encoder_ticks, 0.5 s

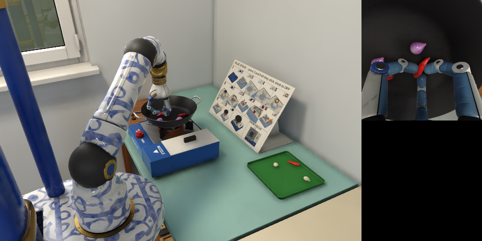R joints -42 51 23 68 -20 64 -39, 395 477 129, 0 0 -100, -26 97 0, 13, tips 0 -16 131, 12 6 132, -13 7 132. Torso joints 525. Base. Camera 55 -609 738, 32 81 -50, 92 -39 -5
1569,2629,2313,2827,1821,2779,1606,13,0,-16,131,12,6,132,-13,7,132,525,0,0,2048

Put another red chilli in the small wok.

1569,2639,2312,2827,1820,2770,1605,1,0,-11,128,11,3,130,-11,2,130,525,0,0,2048
